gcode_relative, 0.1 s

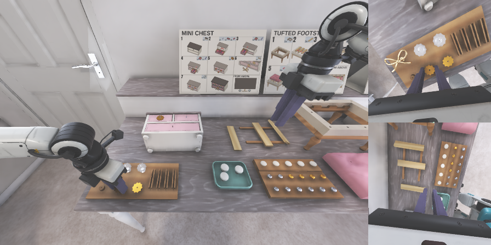R 471 -320 213, 1 0 -100, -100 0 -1, 17. L 323 233 25, 0 0 -100, -31 -95 0, 33. Base. Head 0 42. Camera 154 0 488, 74 0 -67, 0 -100 0

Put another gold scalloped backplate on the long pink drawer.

T2 G91 G1 X0.2 Y-0.1 Z7.0 A0.0 B0.0 C0.3 S0.1
